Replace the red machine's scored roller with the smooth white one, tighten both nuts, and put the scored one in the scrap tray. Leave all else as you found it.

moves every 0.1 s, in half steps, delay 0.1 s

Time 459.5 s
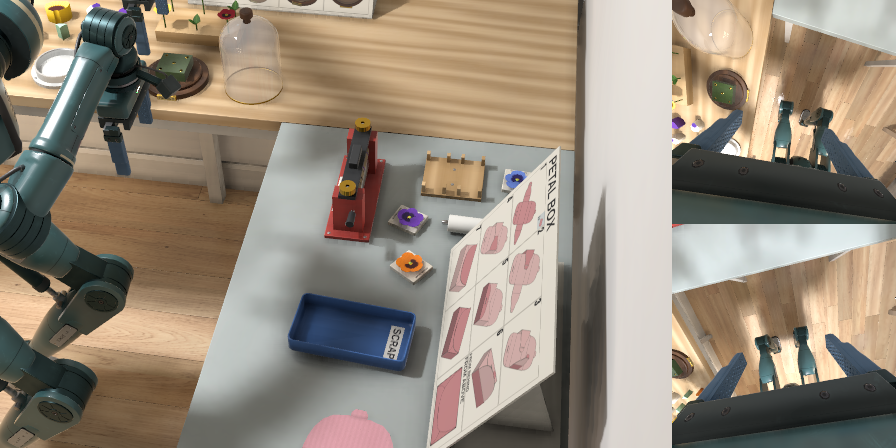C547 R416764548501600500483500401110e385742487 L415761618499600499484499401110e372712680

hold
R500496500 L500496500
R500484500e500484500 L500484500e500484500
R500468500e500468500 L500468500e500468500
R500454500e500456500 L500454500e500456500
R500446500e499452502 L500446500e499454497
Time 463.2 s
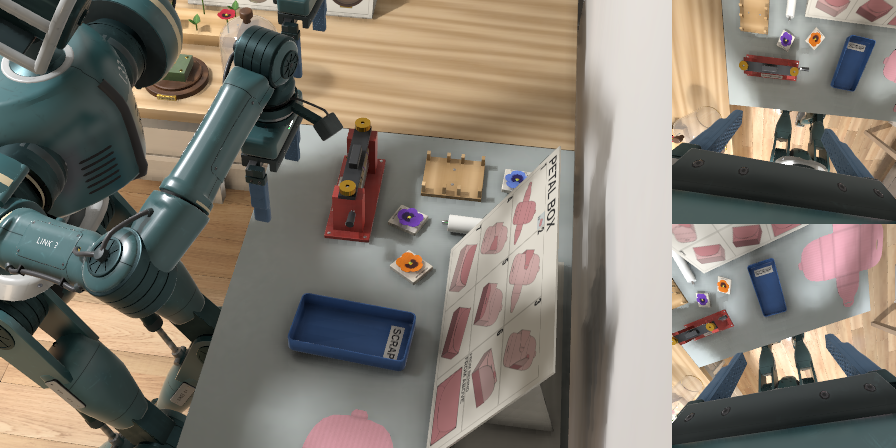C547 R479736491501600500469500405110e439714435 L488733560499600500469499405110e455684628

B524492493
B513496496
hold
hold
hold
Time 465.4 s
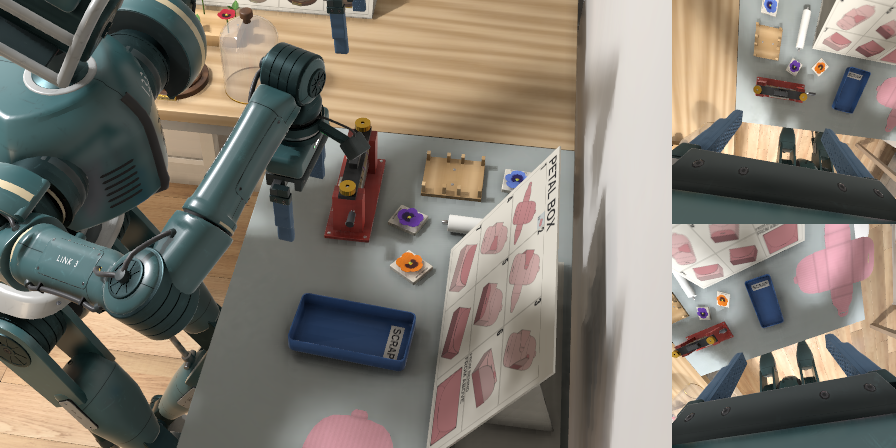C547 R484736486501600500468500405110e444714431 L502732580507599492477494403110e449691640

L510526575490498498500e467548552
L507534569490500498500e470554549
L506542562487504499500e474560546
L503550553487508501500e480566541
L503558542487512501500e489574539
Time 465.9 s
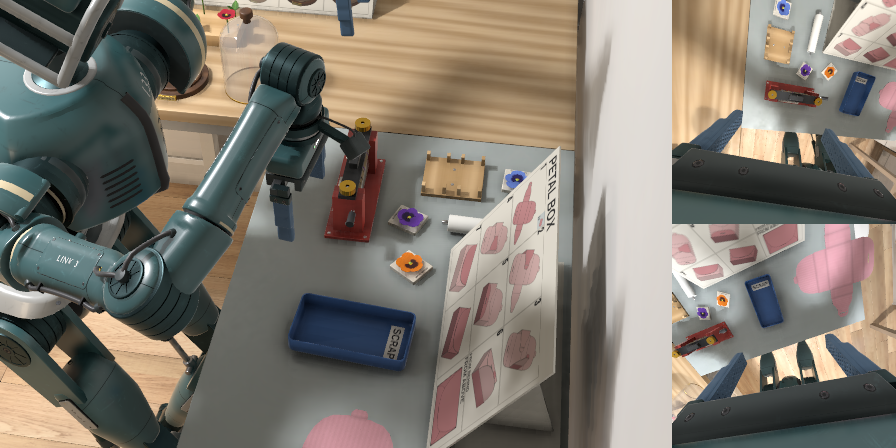C547 R484736486501600500468500405110e444715431 L504742597508598480475483405110e442707653

L502564527487518501500e498578533
L501568509487522501500e506576524
L501570492487526501500e515578517
L501570477487530501500e527580508
L502566462489536500500e536574501
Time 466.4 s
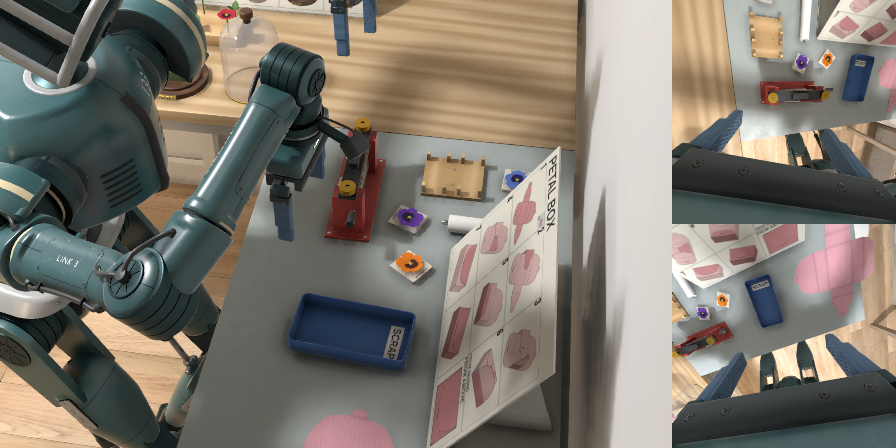C547 R484736486501600500468500405110e444714430 L505759599501594467457471415110e444727659

L501562449492540499500e545566494
L499556437493544495500e551560484
Re500502500 L498550428494546493500e556552477
L497544426497548492500e563542471
L496534423500550489500e565526465
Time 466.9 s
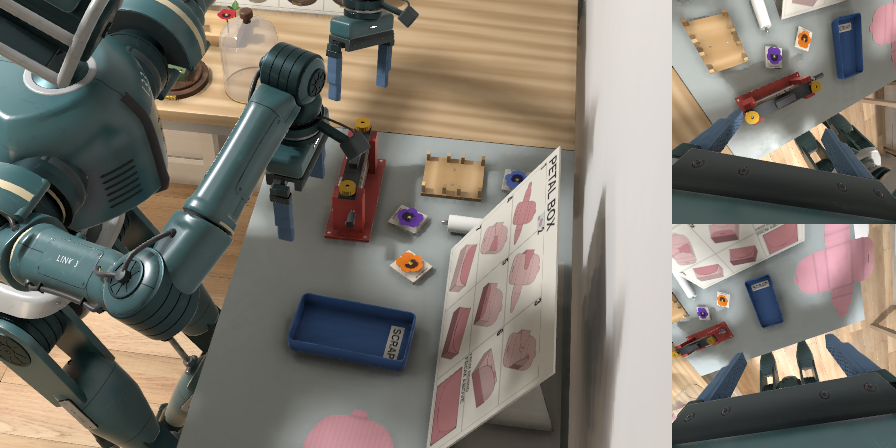C547 R484736486501600500468500405110e444715431 L505773583491592463427469440110e458742654

L491534424504552489500e564516463
L491526430507550488500e560506461
L490520436508548486500e557500458
L490516443510546487500e553492458
L489514451512544485500e548480461
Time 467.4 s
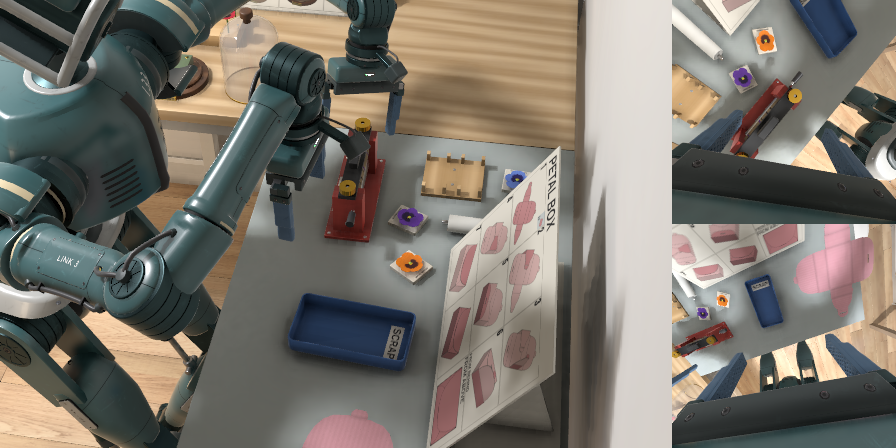C547 R484736486501600500468500405110e444714431 L503780565487596474405481477110e474743644

L491512458512542485500e544474459
L494510466512538485500e539474461
Re500500500 L496508473514534486500e532470463
L497506480514530486500e526466465
L499504485513526488500e522474472
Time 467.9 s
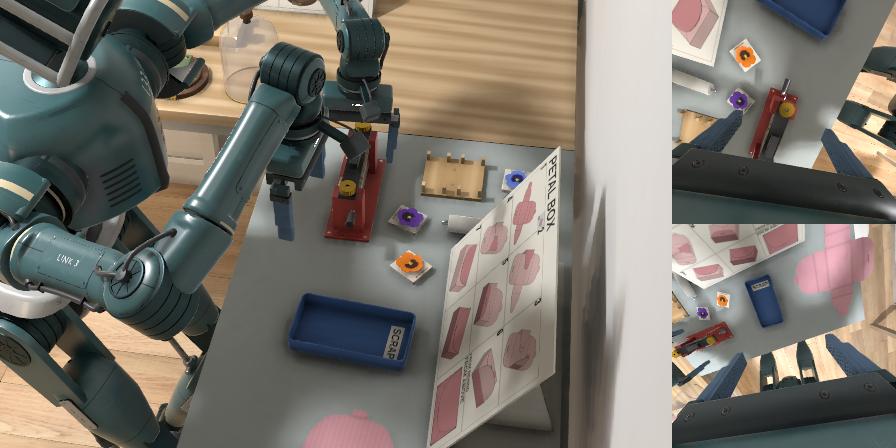C547 R484737486501600500468500405110e444715431 L501783557493599489401494508110e483736634

L501502487513524490500e518476475
L501502492510520491500e513476477
L502502494509516493500e510478480
L501500496507512494500
hold
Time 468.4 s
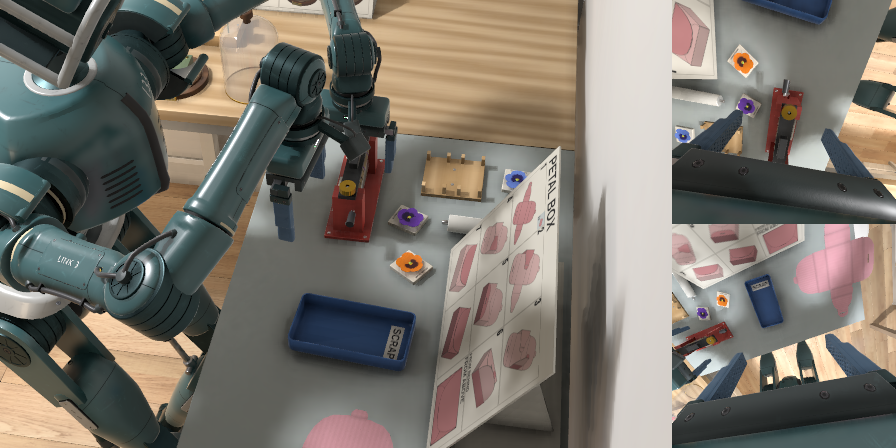C547 R484736485501600500468500405110e444715431 L502783555499600499403500525110e487731628

L500500500503502499500
hold
hold
hold
L498504499500516500460
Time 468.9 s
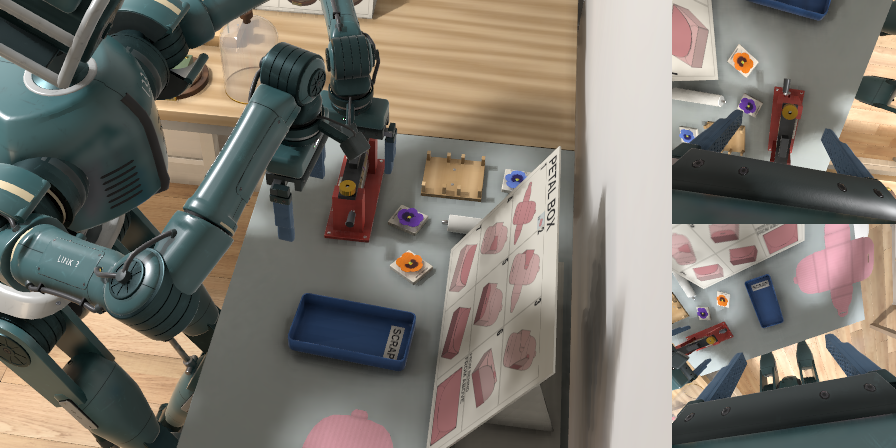C547 R484736486501600500468500405110e444715431 L502783555500600500403500526110e487730628

L496512500498536499460
L493526502500566500460e499506504
L490540503500586500460
L489546502500586500460
L490548503500570500460
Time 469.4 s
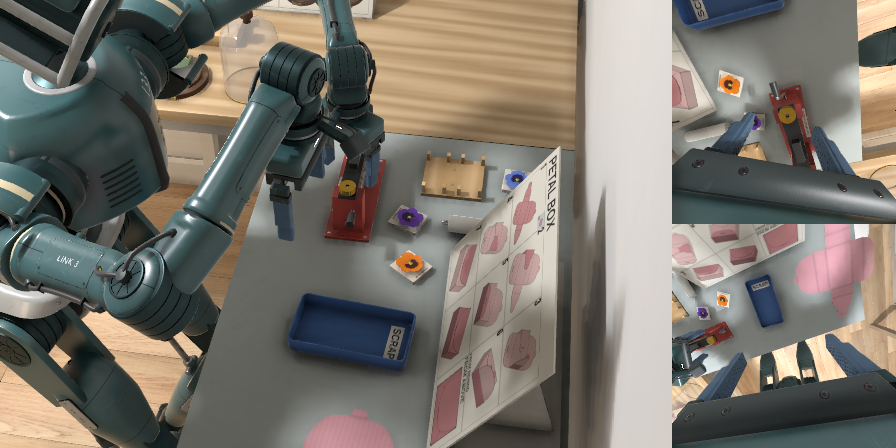C547 R484736486501600500468500405110e444715431 L500790555500600500432500574071e487733629

L495540502500542500500
L497532501
L498524499
L500516500
L500508500
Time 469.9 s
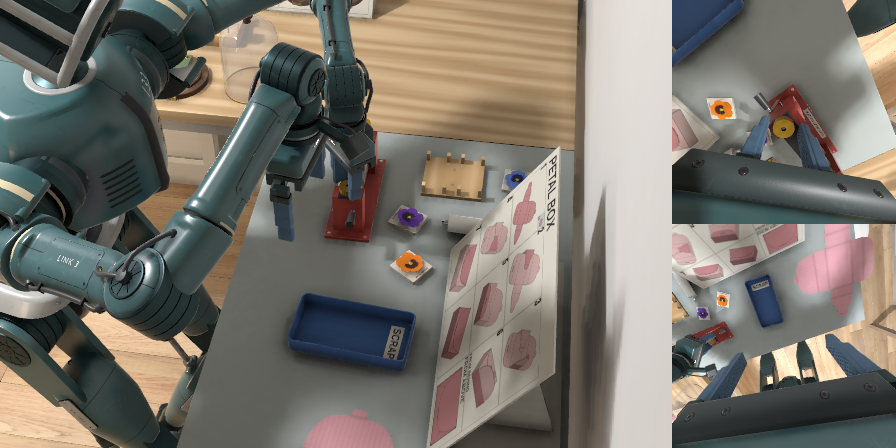C547 R484736486501600500468500405110e444715431 L499798555500600500447500585040e487737629

hold
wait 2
L500500500500500500475
L502500501
hold
L500500500500492500500
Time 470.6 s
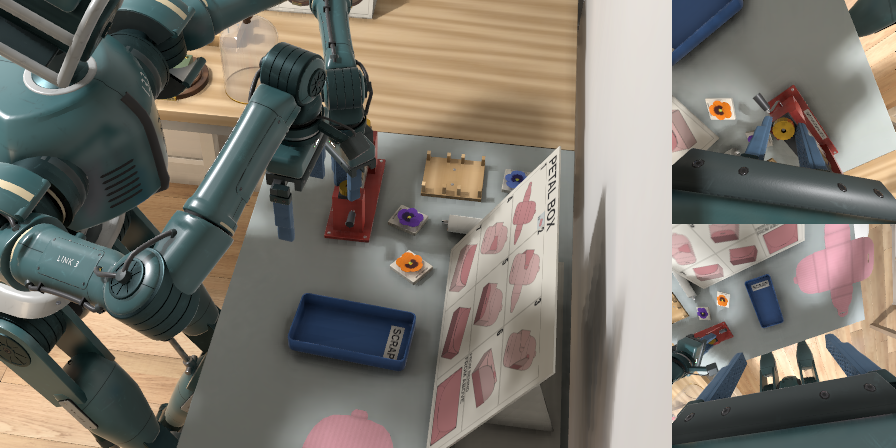C547 R484736486501600500468500405110e444715431 L499799555500600500447500585028e487737629

L500500500500450500500
L500500500500406500500e501496496
L500500500500382500500
L500500500498378499500
L500500500498376499500e499500504
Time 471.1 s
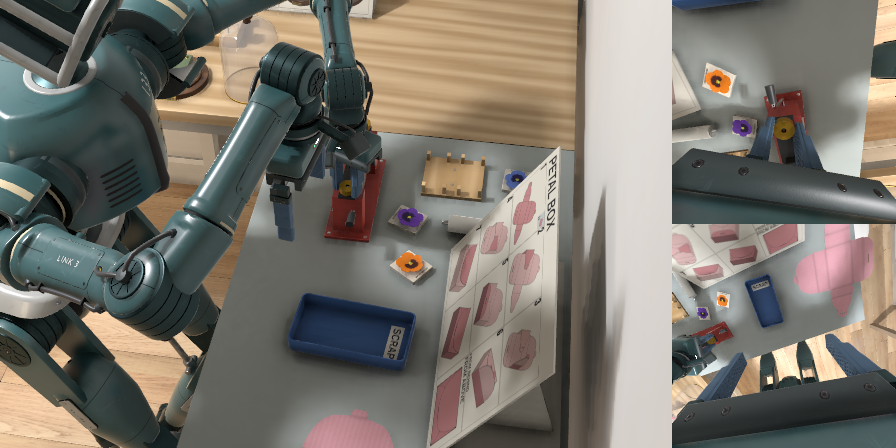C547 R484736486501600500468500405110e444715431 L499799555500600500406500535027e487737629

L500500500498374499500
L500500500498376499500
L500500500498376499500e499498504
L500500500498376499500
L500500500498376499500
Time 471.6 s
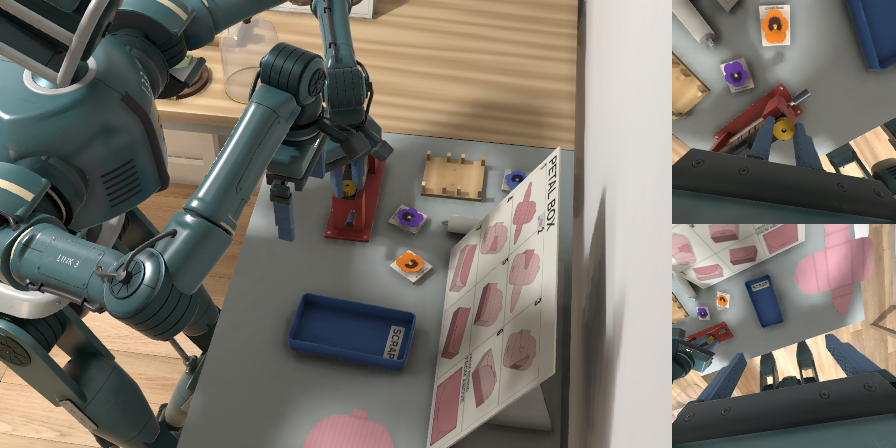C547 R484736486501600500468500405110e444715431 L499799555500600500427500431027e487737629

L498500499497376501500e499500504
L498500499497376501500
L498500499497374501500
Re499500502 L498500499497376501500e499498502
L498500499497376501500
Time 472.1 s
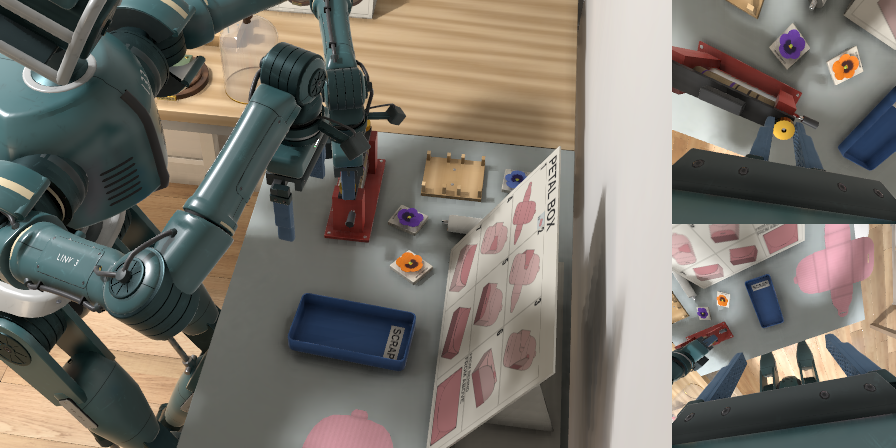C547 R484736486501600500468500405110e444714430 L499799555500600500529500404027e487737629

L498500499498378499500
L499498497498374499500e500500500
L499498497496384499500
L499500497496424499500
hold
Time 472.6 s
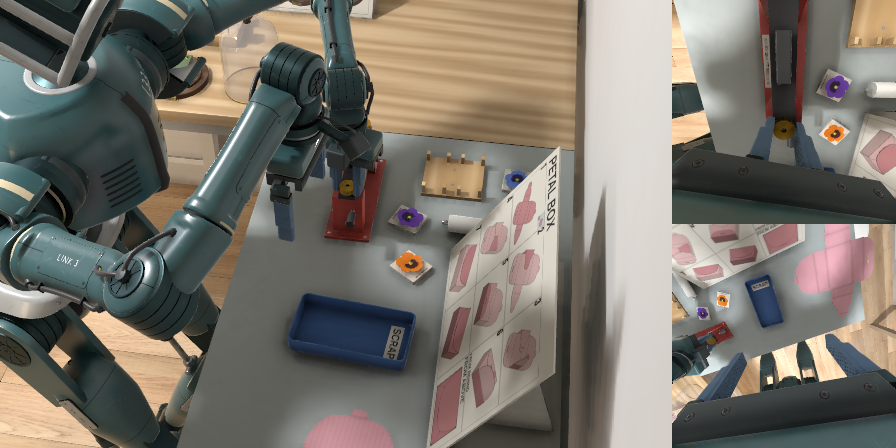C547 R484736486501600500468500405110e444714431 L499799555500600500597500477027e487737629

hold
L499500497498500499500
hold
L499500497498510499514
L499500497498550499507
L501500498500594500500e500496500
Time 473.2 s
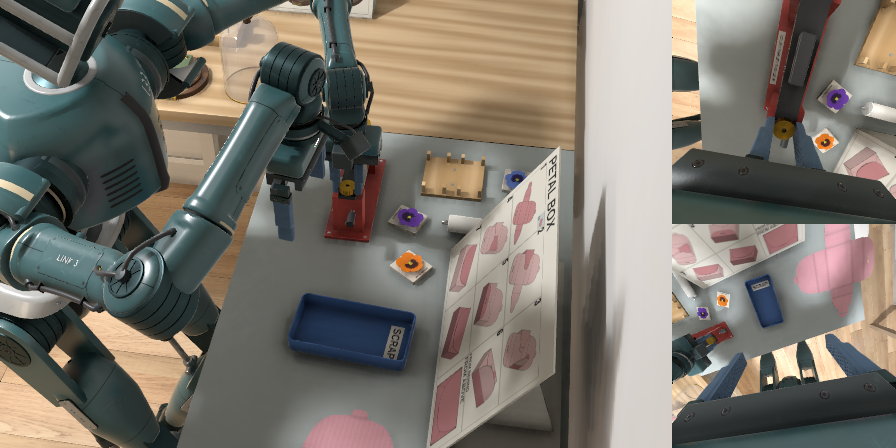C547 R484736486501600500468500405110e444714431 L499799555500600500597500478032e487737629

L502500501501618498500
L500498500501624498500
L500500500500624500500
L500500500502626501500e501494498
L500500500502624501500
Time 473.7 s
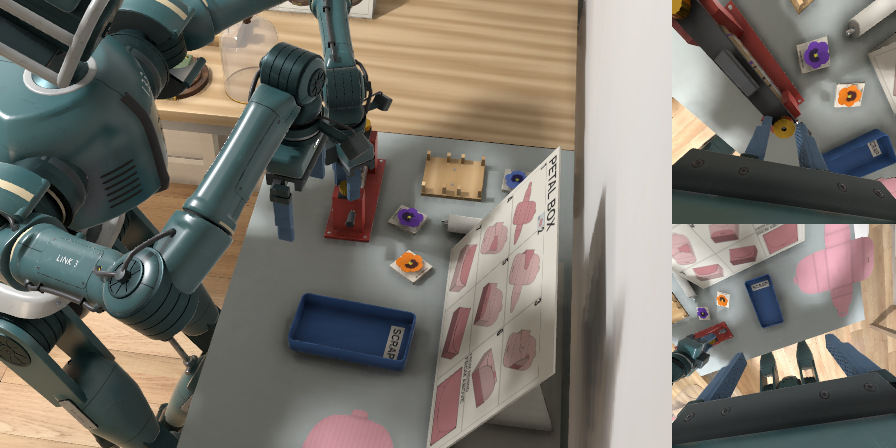C547 R484736486501600500468500405110e444714431 L499798555500600499528499404034e487737629

L500498500500622500500
L500500500500622500500
L500500500501626498500
L500500500503624499500e501492496
L500500500503624499500
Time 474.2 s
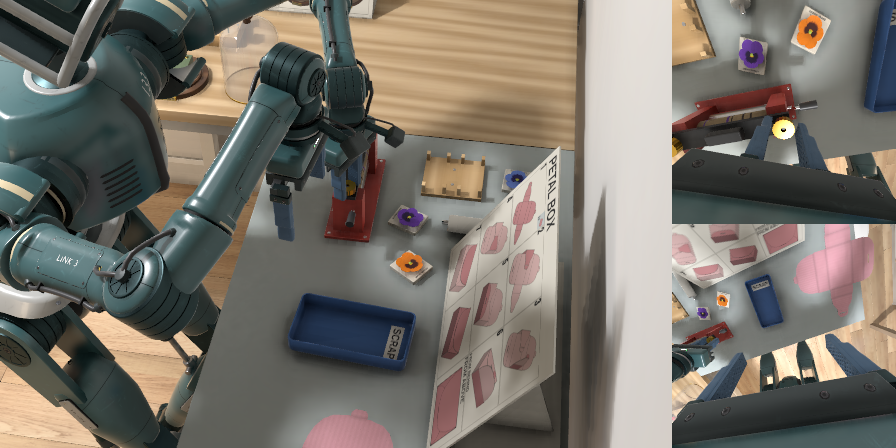C547 R484736486501600500468500405110e444715431 L499798555500600499427500432034e487737629

L502500501502622501500
L500500500500626500500
L500500500500626500500e500498500
L500500500501624498500
L500500500503624499500
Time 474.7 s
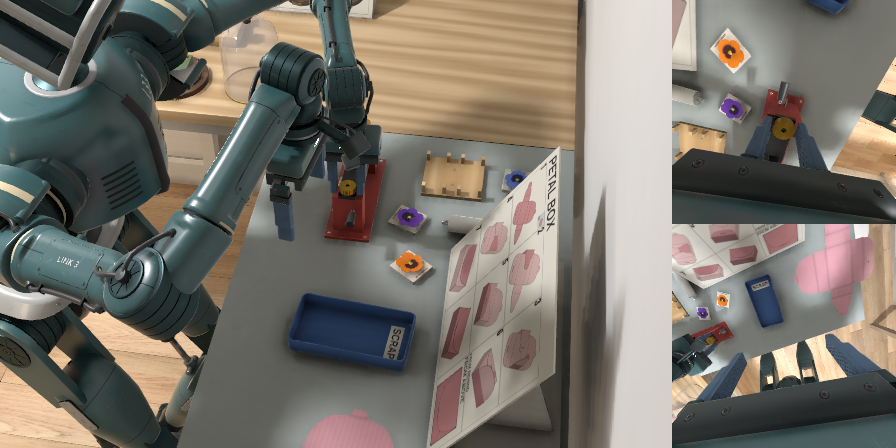C547 R484736486501600500468500405110e444714431 L499798555500600499406500534034e487736629

L499502502503624499500
L500500500500624500500e499498502
L500500500500624500500
L500500500500624500500
L500502500503624499500
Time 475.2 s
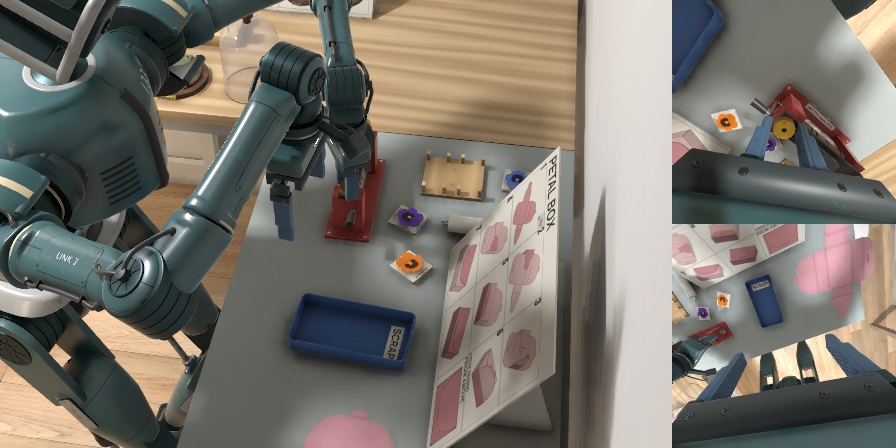C547 R484736486501600500468500405110e444714430 L499798555500600500489500599034e487737629

L500500500503624499500e500494500
L500500500500624500500
L500498500500624500500
L500498500500614500490
L500500500500576500500
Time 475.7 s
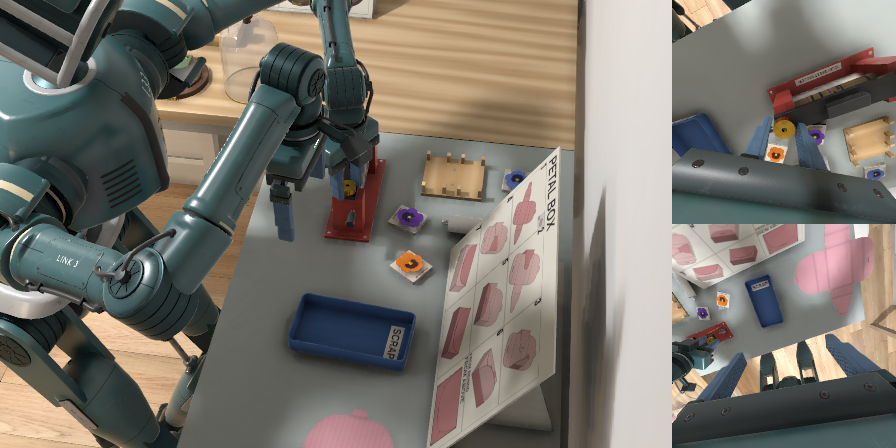C547 R484736486501600500468500405110e444714431 L499798555500600500583500555034e487737629

L500500500500524500500
L500500500500456500500e500492500
L500500500500406500500
L500500500500380500500
L500500500500374500500
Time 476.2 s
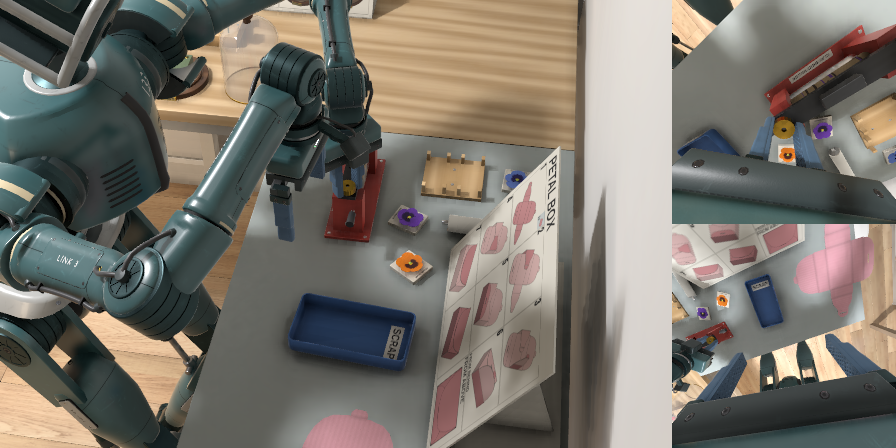C547 R484736486501600500468500405110e444714431 L499798555500600500571500571027e487736629

L500500500497374501500e499500502
L500500500497376501500
L500500500498374499500
L500500500500376500500e500500500
L500500500499376502500
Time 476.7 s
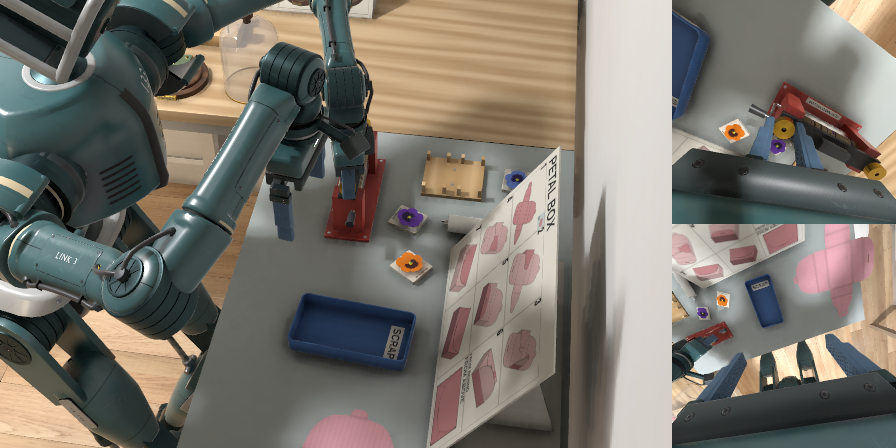C547 R484736486501600500468500405110e444714430 L499798555500600500467500595027e487737629

L500500500497376501500
L500500500498376499500e498496499
L500500500500376500500
L500500500500378500500
L500500500498378499500
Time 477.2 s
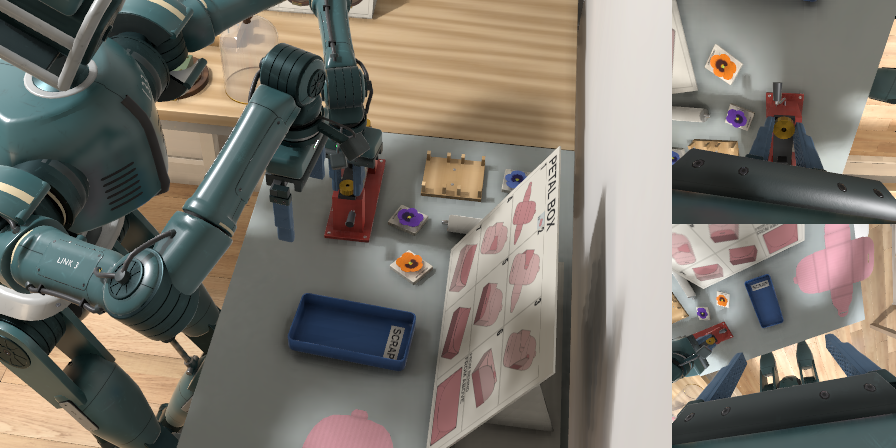C547 R484736485501600500468500405110e444715431 L499798555500600500401500513027e487737629

L500500500498378499500e501496498
L500500500497374501500
L500500500497376501500
L500500500497374501500
L500500500499374502500e501498498
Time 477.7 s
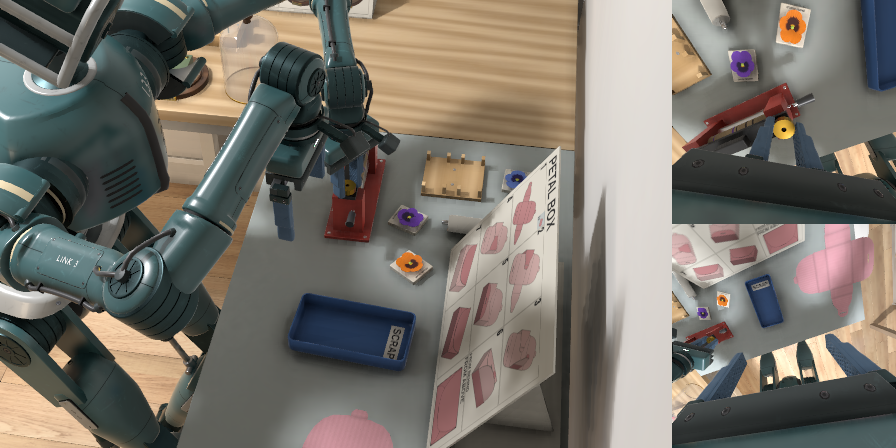C547 R484736486501600500468500405110e444715431 L499798555500600500443500418027e487737629

L500500500499376502500
L500500500500376500500
L500500500498376499500e499500502
L500500500498376499500
L500500500498376499500
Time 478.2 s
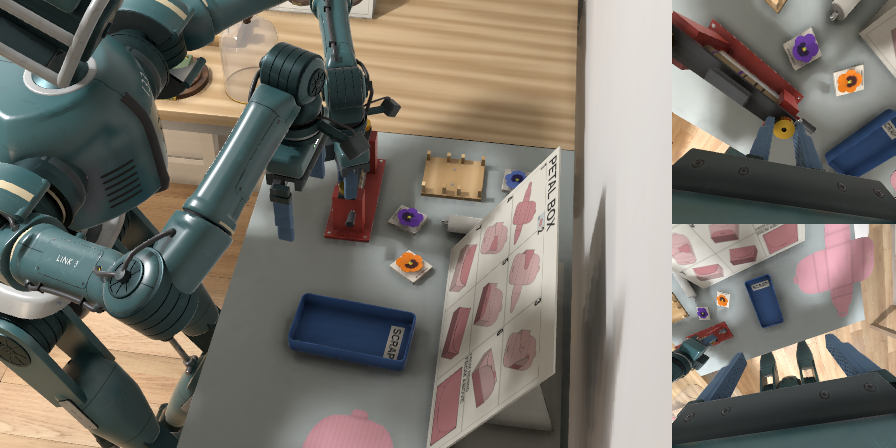C547 R484736486501600500468500405110e444714430 L499798555500600500549500413027e487737629

L500500500498376499500e499500502
L500500500498384499500
L500500500498426499500
L500500500500470500500
hold
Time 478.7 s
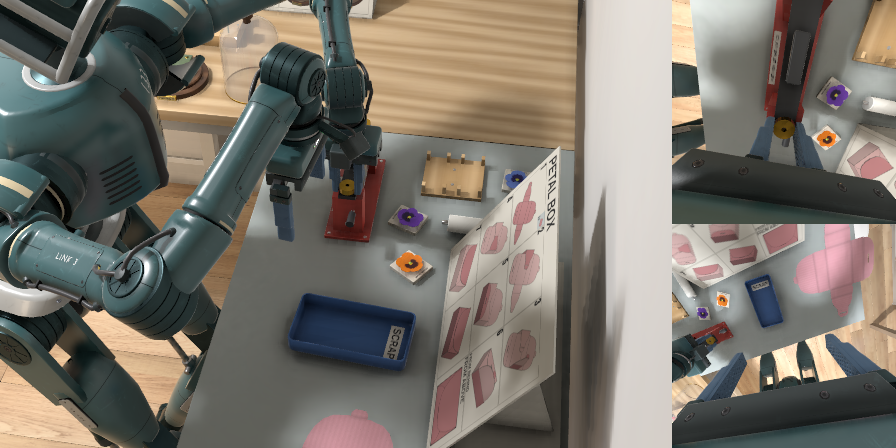C547 R484736486501600500468500405110e444714430 L499798555500600500598500482027e487737629

L500500500500500500500
L500500500500508500515
L500500500500550500507
L500500500500594500500
L500500500500620500500
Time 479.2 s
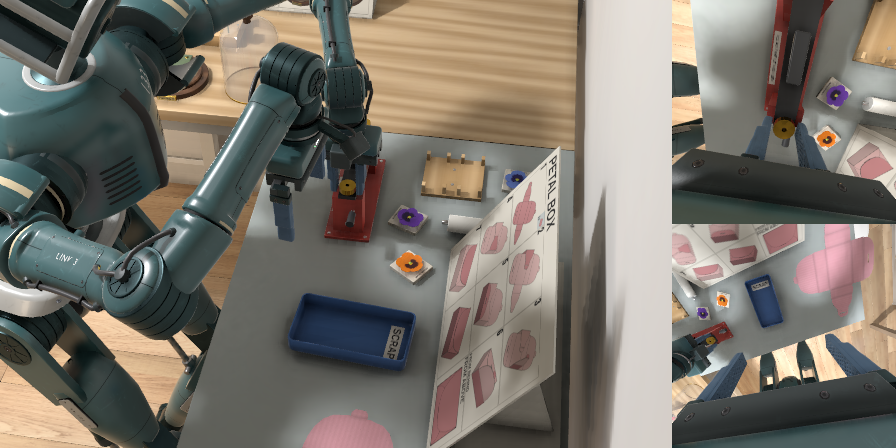C547 R484736486501600500468500405110e444714430 L499798555500600500592500461034e487737629

L500500500502624501500e503498499
L500500500502622501500
L500500500502624501500
Re499500502 L500502500500624500500e500496500
L500500500501626498500
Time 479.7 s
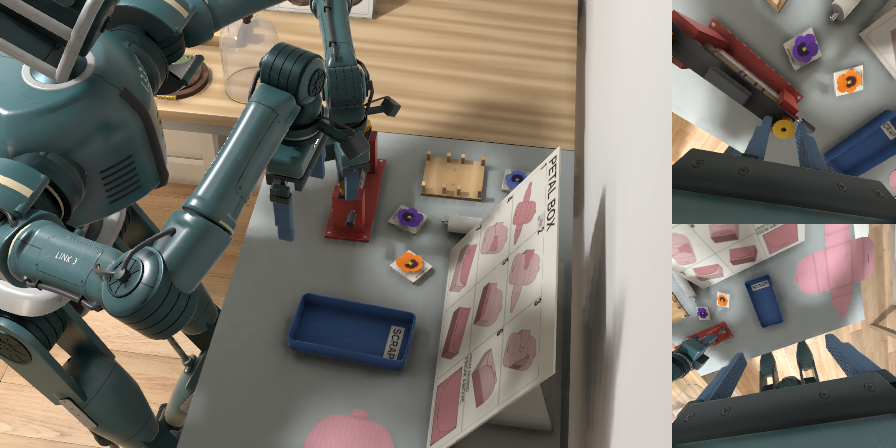C547 R484736486501600500468500405110e444713430 L499798555500600500507500400034e487737629

L500500500501624498500
L500500500502624501500
L500502500502624501500e501496498
L500500500500624500500
L500498500501624498500
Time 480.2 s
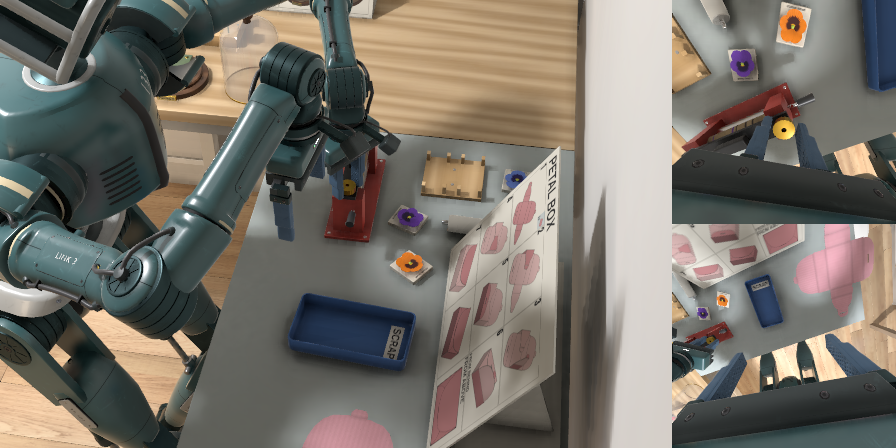C547 R484736486501600500468500405110e443713430 L499798555500600500414500449034e487737629

L500500500503626499500
L500500500502624501500e501496496
L500500500500622500500
L500500500500622500500
L500502500501624498500
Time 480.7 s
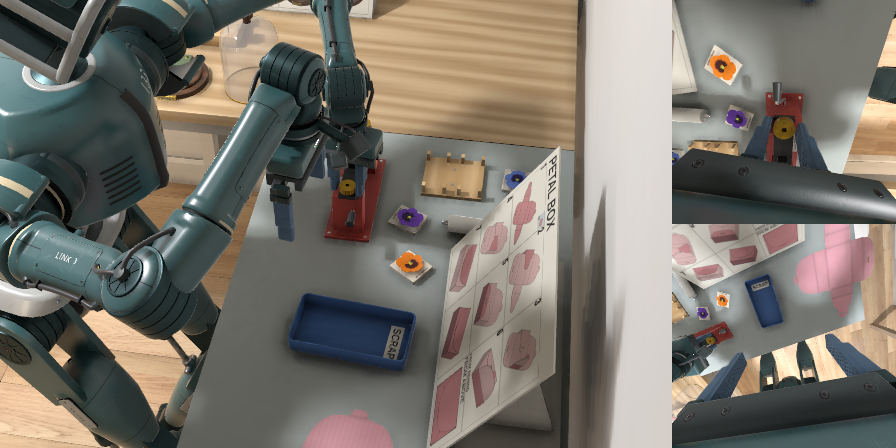C547 R484736486501600500468500405110e443713430 L499798555500600499416500554034e487737629

L500500500503626499500e501494496
L500500500502624501500
L500500500500624500500
L500500500500624500500
L500500500501622498500e499498502
